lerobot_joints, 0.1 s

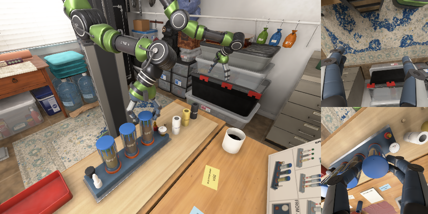R joints -22 37 48 -34 -108 -59, 619 -63 1022, 0 0 -100, 23 97 0, 50, tips 0 -33 145, 12 34 147, -12 34 147. L joints 41 33 47 -27 -110 -43, 442 594 970, 0 0 -100, -100 0 0, 126, tips 0 75 145, 12 -74 147, -12 -74 147. Torso joints 838. Base. Camera 1014 -248 1383, -68 44 -59, 55 84 -1
{"right_j1.pos": -22.2, "right_j2.pos": 37.3, "right_j3.pos": 48.4, "right_j4.pos": -33.5, "right_j5.pos": -108.1, "right_j6.pos": -58.8, "right_grip.pos": 40, "right_thumb_x.pos": 0.0, "right_thumb_y.pos": -33.2, "right_thumb_z.pos": 145.5, "right_index_x.pos": 11.5, "right_index_y.pos": 34.1, "right_index_z.pos": 146.6, "right_middle_x.pos": -11.5, "right_middle_y.pos": 34.2, "right_middle_z.pos": 146.9, "left_j1.pos": 40.8, "left_j2.pos": 33.3, "left_j3.pos": 46.6, "left_j4.pos": -26.5, "left_j5.pos": -110.1, "left_j6.pos": -43.2, "left_grip.pos": 100, "left_thumb_x.pos": 0.0, "left_thumb_y.pos": 75.2, "left_thumb_z.pos": 145.4, "left_index_x.pos": 11.5, "left_index_y.pos": -74.1, "left_index_z.pos": 146.5, "left_middle_x.pos": -11.5, "left_middle_y.pos": -74.1, "left_middle_z.pos": 146.5, "t1.pos": 837.6, "forward.pos": 0.0, "left.pos": 0.0, "turn_left.pos": 0.0}

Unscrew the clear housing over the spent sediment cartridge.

{"right_j1.pos": -23.3, "right_j2.pos": 30.9, "right_j3.pos": 59.3, "right_j4.pos": -39.3, "right_j5.pos": -97.2, "right_j6.pos": -81.1, "right_grip.pos": 26, "right_thumb_x.pos": 0.0, "right_thumb_y.pos": -3.5, "right_thumb_z.pos": 134.4, "right_index_x.pos": 11.5, "right_index_y.pos": 9.9, "right_index_z.pos": 140.1, "right_middle_x.pos": -11.5, "right_middle_y.pos": 9.7, "right_middle_z.pos": 140.3, "left_j1.pos": 40.9, "left_j2.pos": 33.2, "left_j3.pos": 46.6, "left_j4.pos": -26.5, "left_j5.pos": -110.1, "left_j6.pos": -43.3, "left_grip.pos": 100, "left_thumb_x.pos": 0.0, "left_thumb_y.pos": 75.2, "left_thumb_z.pos": 145.4, "left_index_x.pos": 11.5, "left_index_y.pos": -74.1, "left_index_z.pos": 146.5, "left_middle_x.pos": -11.5, "left_middle_y.pos": -74.1, "left_middle_z.pos": 146.5, "t1.pos": 837.7, "forward.pos": 0.0, "left.pos": 0.0, "turn_left.pos": 0.0}
